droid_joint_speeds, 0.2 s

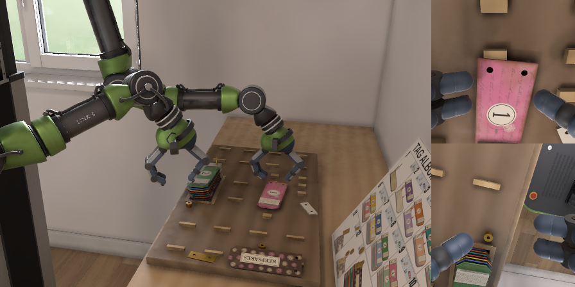R joints -46 -9 117 -18 -73 -153, 367 29 126, 0 0 -100, -95 -33 0, 50, tips 0 -34 131, 12 33 133, -12 33 132. L joints 5 7 87 9 -53 167, 583 251 49, 3 -1 -100, 100 -9 3, 50, tips 0 34 131, 12 -33 132, -12 -33 132. Torso joints 732. Base. Camera 638 -836 583, -19 91 -37, 98 21 1

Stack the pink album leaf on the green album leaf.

[0.00, 0.00, 0.00, 0.00, 0.00, 0.00, 0.60, 0.000, 0.000, 0.000, 0.000, 0.000, 0.000, 0.000, 0.000, 0.000, 0.02, 0.02, -0.11, 0.05, 0.07, -0.07, 0.61, 0.000, 0.000, 0.000, 0.000, 0.000, 0.000, 0.000, 0.000, 0.000, 0.000, 0.000, 0.000, 0.00]
